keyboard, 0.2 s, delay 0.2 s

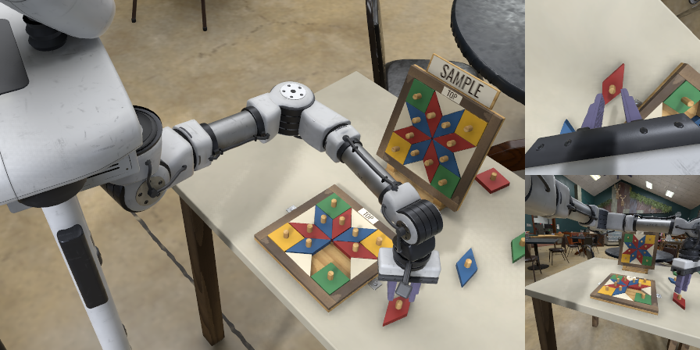R 258 1065 705, 0 100 0, -100 0 9, 30. Base. Camera 1921, -1 71 70, 100 2 0

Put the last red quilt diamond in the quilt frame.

> f11 s1
